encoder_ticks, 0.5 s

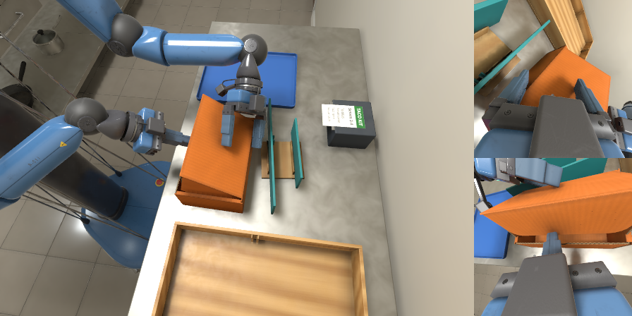R joints -45 -16 119 -23 -60 43, 418 17 968, 71 24 -66, 17 -97 -16, 0. L joints 0 21 72 57 -92 -39, 563 30 969, 0 -84 -54, -66 -40 63, 94. Torso joints 772. Base. Camera 617 -295 1511, -10 46 -88, 99 14 -4
1534,1868,3406,1785,1363,2539,0,2051,2288,2865,2699,1002,1600,94,772,0,0,2048

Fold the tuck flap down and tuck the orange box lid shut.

1530,1870,3402,1791,1332,2507,0,2050,2263,2897,2698,997,1390,94,772,0,0,2048
